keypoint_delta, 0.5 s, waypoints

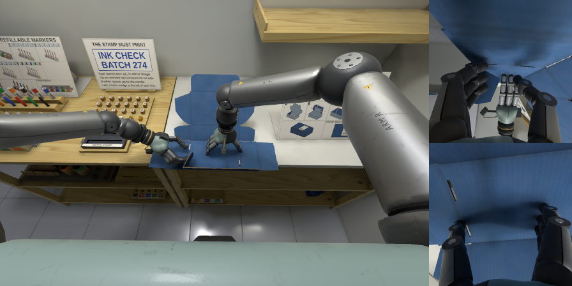R 43 652 419, -1 100 1, -100 -1 4, 126, tips 0 -76 145, 23 74 147, 0 74 147, -23 74 147. L -134 630 386, 74 67 -1, 3 -1 100, 45, tips 0 32 145, 23 -30 147, 0 -31 147, -23 -30 147. Base. Head 1 55. Camera 670, 0 82 57, 100 0 0

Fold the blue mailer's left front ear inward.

R501510497490500498509500496t500508502i500495502m500498501r500498500 L502501499499500495500500504t500500500i500500500m500501500r500501500 B500500500
